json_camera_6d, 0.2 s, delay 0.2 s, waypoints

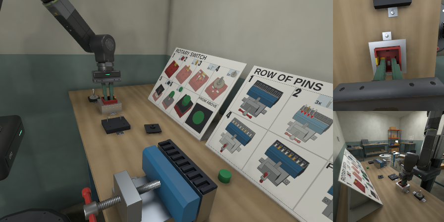R -256 -56 791, -1 95 31, -86 15 -49, 13. Camera 351, 8 -90 -42
{"arm": {"position": [-0.256, -0.056, 0.791], "rotation": [0.515, 0.269, -0.814, -0.857, 0.153, -0.492], "gripper": 0.013}}

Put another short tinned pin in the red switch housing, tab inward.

{"arm": {"position": [-0.254, -0.070, 0.783], "rotation": [0.522, 0.270, -0.809, -0.853, 0.159, -0.497], "gripper": 0.013}}
